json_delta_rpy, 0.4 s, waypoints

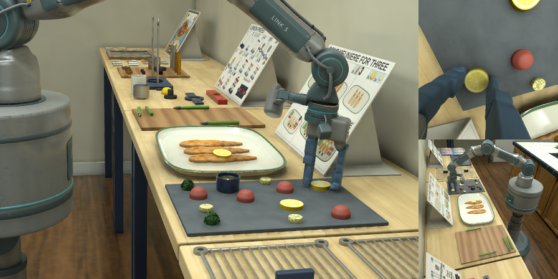R 656 -273 20, -6 5 -100, -80 60 8, 42. Base. Camera 62 -1434 430, 29 93 -25, 96 -29 3

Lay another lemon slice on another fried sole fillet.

{"arm": {"position": {"x": -11.6, "y": 25.6, "z": 29.5}, "rotation": {"roll": 0.1, "pitch": 0.1, "yaw": 0.0}, "grip": 0.41}}
